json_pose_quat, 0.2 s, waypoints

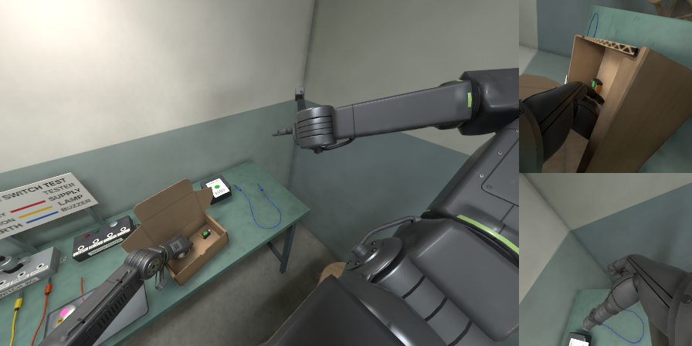R 442 -411 1261, 88 3 -47, -12 -95 -29, 81, tips 13 -10 103, 18 89 104, 3 90 105, -11 90 102, -24 88 86. L 563 -17 841, 46 4 -89, -9 100 0, 36, tips 14 -5 105, 13 -69 105, 5 -38 53, -8 -36 47, -19 -35 43. Base. Camera 121 -54 1503, 61 -47 -64, -61 -79 0
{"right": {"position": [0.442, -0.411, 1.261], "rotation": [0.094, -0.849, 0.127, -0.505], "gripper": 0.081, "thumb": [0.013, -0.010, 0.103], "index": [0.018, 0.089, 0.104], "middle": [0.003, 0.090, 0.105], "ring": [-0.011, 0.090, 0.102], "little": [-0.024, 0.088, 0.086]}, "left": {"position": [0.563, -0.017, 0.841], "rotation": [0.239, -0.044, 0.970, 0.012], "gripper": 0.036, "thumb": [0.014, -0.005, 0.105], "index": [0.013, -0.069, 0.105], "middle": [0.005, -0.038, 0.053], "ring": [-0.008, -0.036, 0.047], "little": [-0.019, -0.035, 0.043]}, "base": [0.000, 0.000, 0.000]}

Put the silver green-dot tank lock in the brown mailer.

{"right": {"rotation": [0.094, -0.848, 0.127, -0.505]}, "left": {"position": [0.563, -0.017, 0.840], "rotation": [0.240, -0.040, 0.970, 0.011], "gripper": 0.020, "thumb": [0.015, -0.027, 0.103], "index": [0.015, -0.048, 0.101], "ring": [-0.008, -0.035, 0.048], "little": [-0.018, -0.035, 0.043]}}
